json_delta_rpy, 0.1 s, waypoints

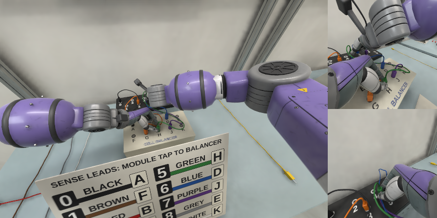R 604 84 132, 33 56 -76, 86 -51 1, 0, tips 13 36 125, 16 58 126, 7 45 63, -10 43 55. L 416 30 125, -17 -62 -77, -96 27 0, 0, tips 16 -37 124, 16 -58 127, 6 -45 63, -10 -43 56. Base. Head 0 46. Camera 148 0 511, 70 0 -72, 0 -100 0

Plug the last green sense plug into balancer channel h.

{"right": {"position": {"x": -1.4, "y": -11.0, "z": 4.8}, "rotation": {"roll": 0.1, "pitch": 0.3, "yaw": 0.6}, "thumb": {"thumb_x": 4.4, "thumb_y": 18.1, "thumb_z": -6.1}, "index": {"index_x": 2.9, "index_y": -17.7, "index_z": -6.1}, "ring": {"ring_x": 0.0, "ring_y": -0.8, "ring_z": 0.5}}, "left": {"position": {"x": 0.0, "y": 1.1, "z": -1.1}, "rotation": {"roll": 0.4, "pitch": 0.4, "yaw": 0.1}, "thumb": {"thumb_x": 1.8, "thumb_y": -27.1, "thumb_z": -12.2}, "index": {"index_x": 5.9, "index_y": 31.1, "index_z": -15.3}, "middle": {"middle_x": 0.0, "middle_y": -0.1, "middle_z": 0.0}, "ring": {"ring_x": 0.0, "ring_y": 0.0, "ring_z": -0.1}}, "base": {"forward": -0.2, "left": -0.6, "turn_left": 0.0}}
